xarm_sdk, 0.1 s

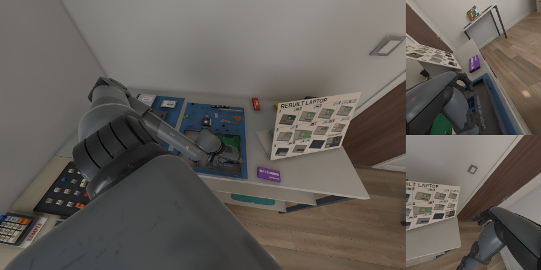R 582 -242 430, 0 0 -100, 100 0 0, 96, tips 17 -13 122, 29 106 123, 6 107 125, -18 107 121. L 375 167 37, 2 -2 -100, -76 65 -3, 29, tips 17 -15 108, 27 -78 109, 6 -44 75, -13 -40 67. Base. Head 48 55. Camera 99 53 662, 39 43 -82, 74 -68 0
right.set_servo_cartesian([581.7, -241.6, 429.5, -180.0, 0.0, 90.0])
right.set_gripper_position(850)
right.move_thumb(16.8, -12.7, 121.9)
right.move_index(29.1, 106.0, 123.5)
right.move_middle(5.6, 107.0, 124.6)
right.move_ring(-18.0, 106.8, 121.1)
left.set_servo_cartesian([375.5, 167.4, 37.1, -178.5, -0.4, -130.3])
left.set_gripper_position(255)
left.move_thumb(16.8, -15.4, 108.0)
left.move_index(26.8, -77.6, 108.9)
left.move_middle(5.6, -43.7, 74.7)
left.move_ring(-13.1, -40.3, 66.9)
base.move(0.0, 0.0, 0.0)
head.move(47.5, 54.7)

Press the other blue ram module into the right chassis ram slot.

right.set_servo_cartesian([581.6, -241.7, 429.6, -180.0, 0.0, 90.0])
left.set_servo_cartesian([375.7, 167.0, 35.4, -178.2, -0.4, -131.6])
left.set_gripper_position(254)
left.move_thumb(16.9, -15.2, 108.0)
left.move_index(26.7, -77.7, 108.9)
left.move_middle(5.6, -43.8, 74.0)
left.move_ring(-13.2, -40.3, 67.0)
head.move(47.4, 54.7)
